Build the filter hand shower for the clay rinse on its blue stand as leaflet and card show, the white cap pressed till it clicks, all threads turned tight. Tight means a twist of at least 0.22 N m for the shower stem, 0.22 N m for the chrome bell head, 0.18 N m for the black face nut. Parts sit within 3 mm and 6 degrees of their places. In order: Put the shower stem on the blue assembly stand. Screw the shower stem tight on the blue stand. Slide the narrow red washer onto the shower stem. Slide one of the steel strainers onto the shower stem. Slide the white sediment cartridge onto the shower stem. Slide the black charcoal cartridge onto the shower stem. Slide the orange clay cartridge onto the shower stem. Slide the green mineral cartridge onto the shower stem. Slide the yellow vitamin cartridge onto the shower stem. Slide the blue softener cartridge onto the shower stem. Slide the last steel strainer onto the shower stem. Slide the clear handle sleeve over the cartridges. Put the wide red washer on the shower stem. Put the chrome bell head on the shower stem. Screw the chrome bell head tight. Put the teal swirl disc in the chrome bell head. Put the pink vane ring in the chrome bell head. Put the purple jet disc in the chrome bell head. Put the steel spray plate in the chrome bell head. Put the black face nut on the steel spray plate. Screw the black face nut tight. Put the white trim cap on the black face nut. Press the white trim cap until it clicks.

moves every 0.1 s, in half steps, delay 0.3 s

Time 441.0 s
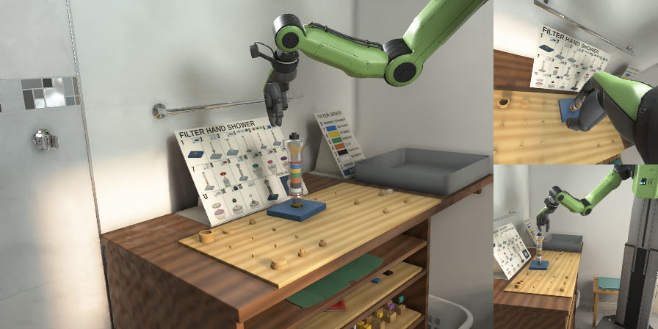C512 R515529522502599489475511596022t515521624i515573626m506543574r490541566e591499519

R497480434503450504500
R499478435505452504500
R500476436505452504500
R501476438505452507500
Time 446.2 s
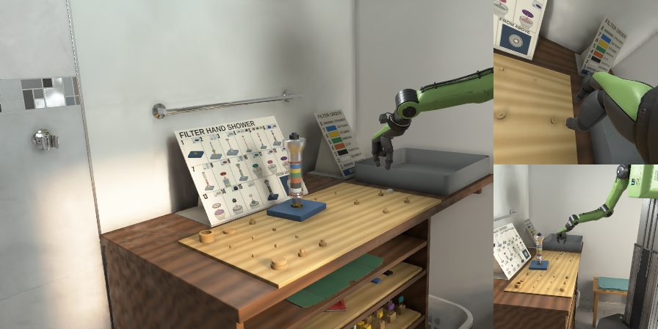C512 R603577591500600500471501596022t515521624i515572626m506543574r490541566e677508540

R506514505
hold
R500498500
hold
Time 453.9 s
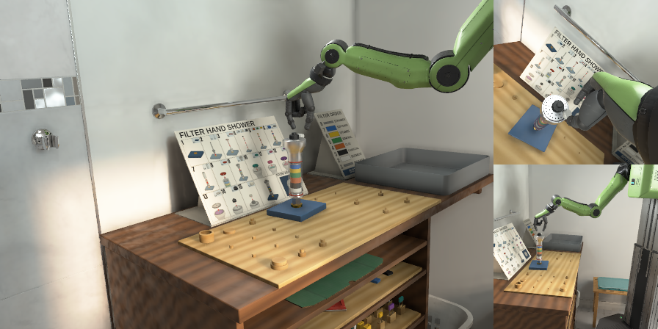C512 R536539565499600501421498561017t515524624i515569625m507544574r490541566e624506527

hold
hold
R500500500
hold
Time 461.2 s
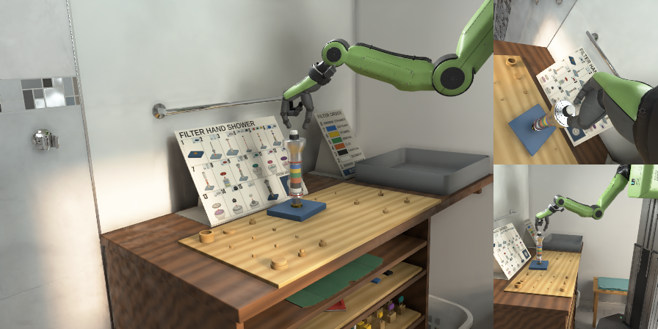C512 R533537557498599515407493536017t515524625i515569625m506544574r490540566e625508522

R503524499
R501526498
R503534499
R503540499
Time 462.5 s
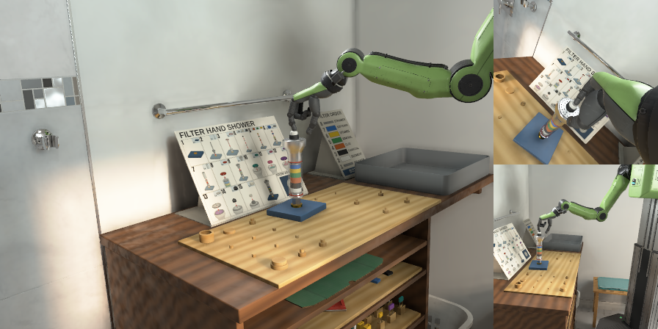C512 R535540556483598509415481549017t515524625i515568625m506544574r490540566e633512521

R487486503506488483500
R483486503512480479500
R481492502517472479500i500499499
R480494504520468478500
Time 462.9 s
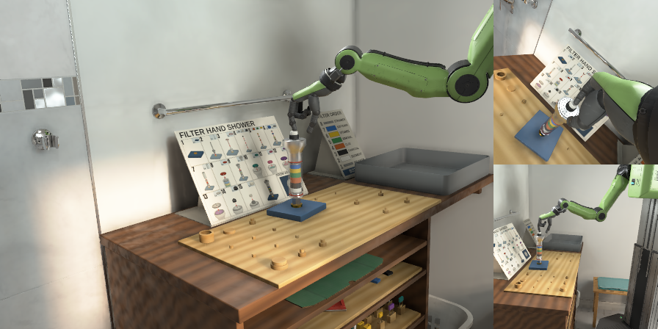C512 R536539556488599508414486549018t515524625i515569626m506544574r490540566e631512521

R481498506518470482500
R484500505516474486500
R489506504512482490500
R493514501507488495500
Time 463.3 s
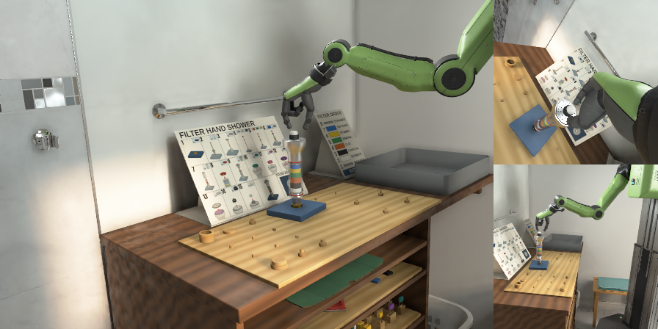C512 R532537557500598518405495531017t515524625i515569626m506544574r490540566e623507522

R498520499
R501522498
R500516500500500500500
R500508500
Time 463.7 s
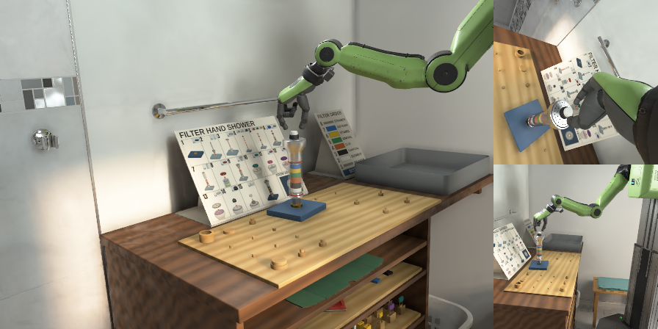C512 R530538559505596527401500517017t515524625i515569625m506544574r490540566e620505522

hold
hold
Rt501506500i500495500
hold
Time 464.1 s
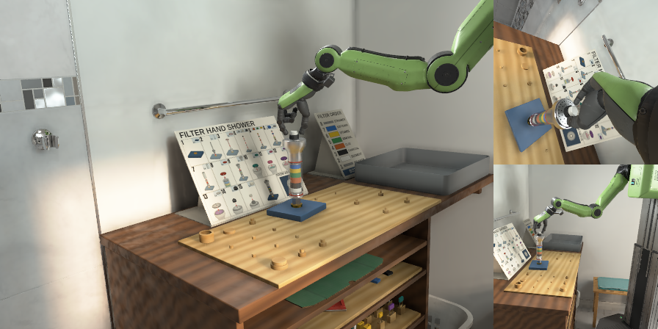C512 R530541559505596527401500516017t515524625i515569625m506544574r490540566e620506521

Rt500506500
Rt500505500i500495500
Rt500500499i500495500
Ri500495500
Rt500505499i500497499
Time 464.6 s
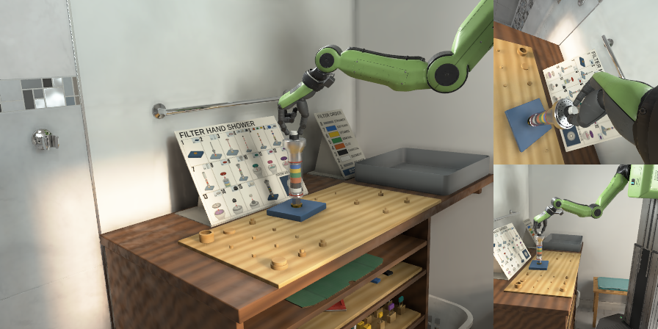C512 R530541559505596527401500516011t515529625i515565625m506544574r490540566e620506521

Rt501511498i501494498m500500498r500500499
Rt501515497i502491497m500500497r500500497
Rt501515496i502490497
Rt500513496m500500497r500500497
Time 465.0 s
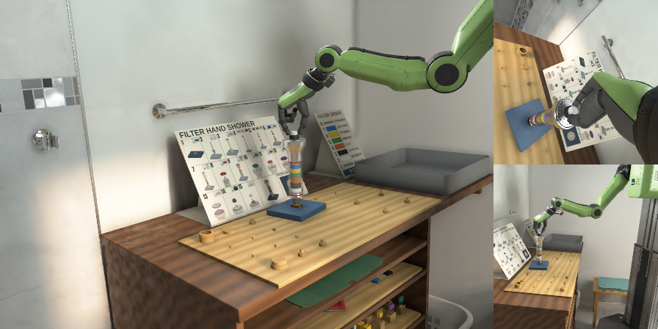C512 R530541559505596527401500516009t515529625i515562626m506544574r490540566e620506521

R498498499i501489496m500500497r500500497
R498496499m500500497
R497494501m500500497r500500497
hold
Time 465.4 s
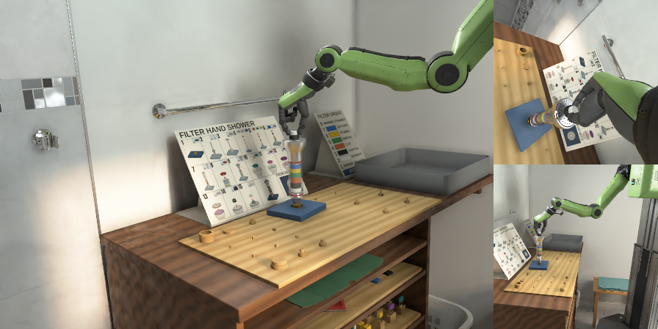C512 R530541559505596527401500516007t515531624i516562626m506544571r490540562e620506521

Rt501513497m500500497r500501497
R500496500
Ri501491497m500500497r500501498
hold
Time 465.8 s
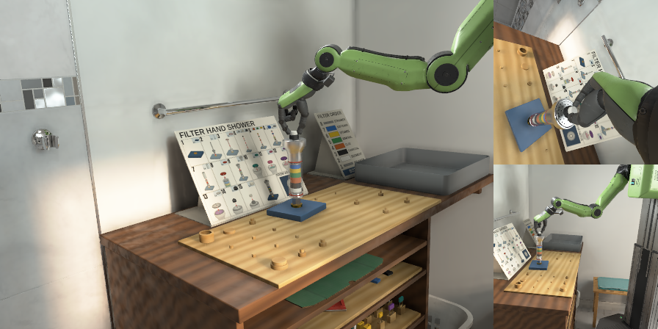C512 R530541559505596527401500516007t515530625i516561625m506544567r490541559e620506521

Rt500507498i501495499m500500499
Rt500499500i500499500m500500501r500500501
Rt500498500i500501500
Rt500497500i500502500
Rt500497500i500504500m500500501
Rt500495500i500506500m500500502r500499502
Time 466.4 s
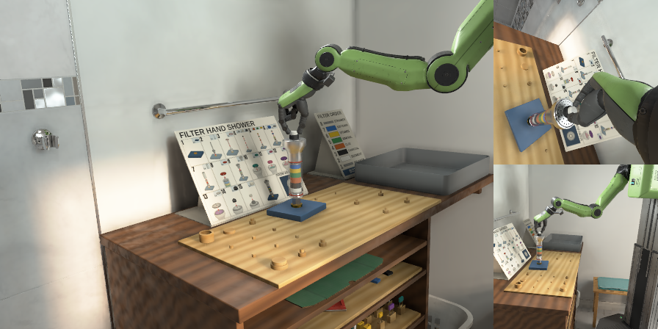C512 R530541559505596527401500516008t515530625i516562625m506544565r490542557e620506521

Rm500501504r500499505
Rt500498499m500501504r500499506
Ri500502500m500501504r500499505
Rr500500504
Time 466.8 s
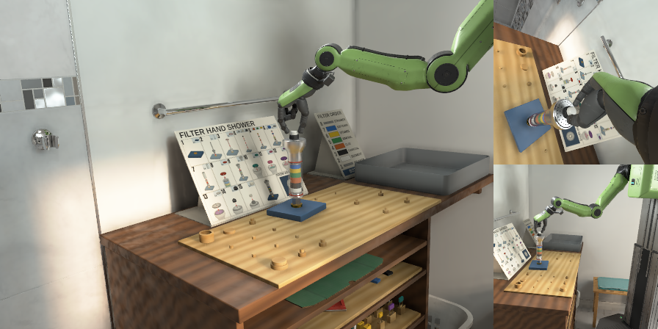C512 R530540559505596527401500516014t515526625i516565625m506544566r490541558e620505521

Rm500500502
Ri499500500m500500502
hold
hold
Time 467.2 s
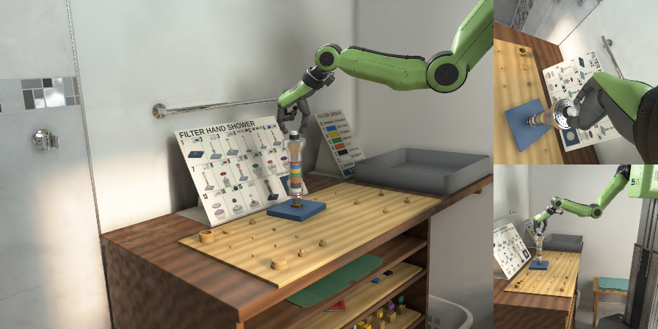C512 R530540559505596527401500516018t515524624i516569625m506545571r490540565e620505521

R507484495m500499501
R516468486
R534454472500498500500
R551450460m500499501
R564450451500496500500
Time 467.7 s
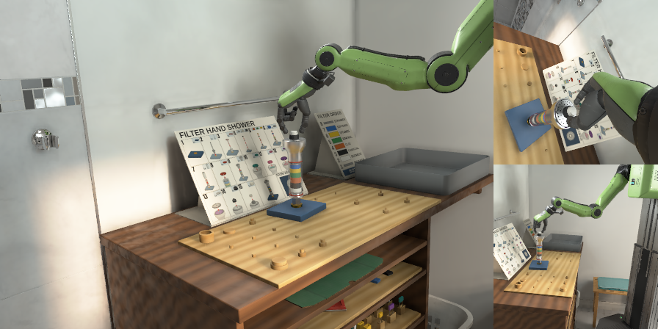C512 R530539558505596527401500516018t515524624i515570625m507545573r490540566e620506521

R569452445500494500500
R573460442500492500500
R568468447499492497500
R552484457499494497500
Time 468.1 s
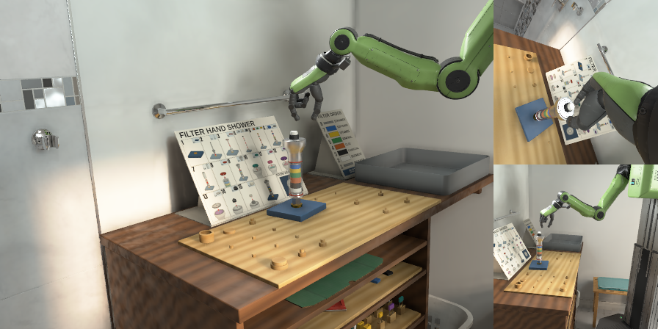C512 R540529551504596527401499515017t515524624i515569625m507543574r490540566e627510519

R535496470498496499500
R516502486
hold
R500500500
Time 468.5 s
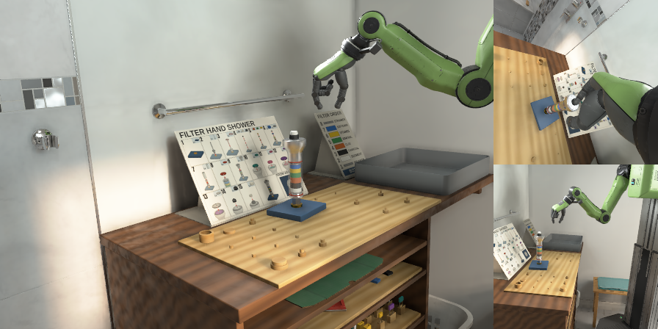C512 R553523540502596528400499509017t515524624i515569625m507543574r490540566e635515514

hold
hold
hold
hold
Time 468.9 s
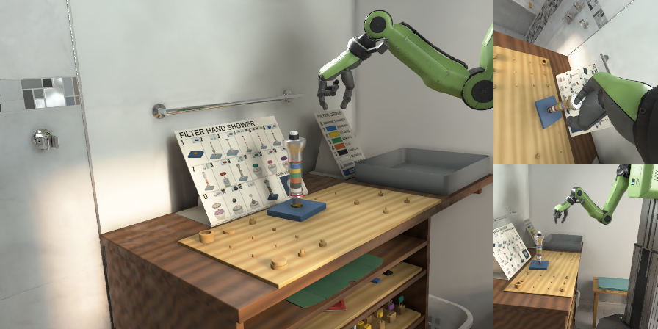C512 R555523539502596527400500509017t515524624i515569625m507543574r490540566e637516512

hold
hold
hold
hold
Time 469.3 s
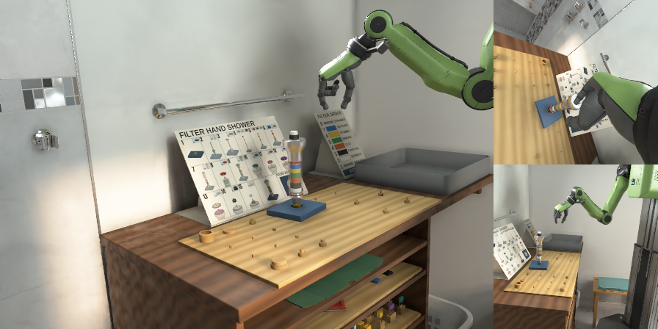C512 R556523538502596527400500509017t515524624i515569625m507543574r490540566e637516512

hold
hold
hold
hold
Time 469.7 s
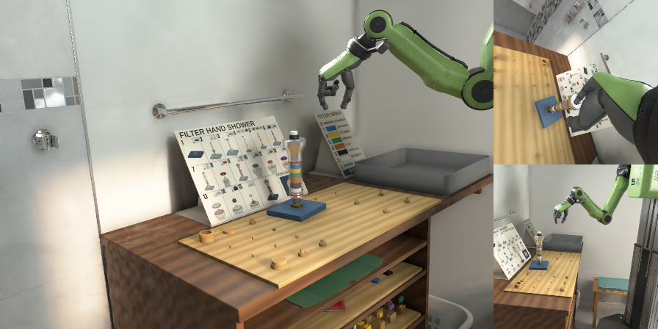C512 R556523539502596527400500509017t515524624i515569625m507543574r490540566e637516512

done
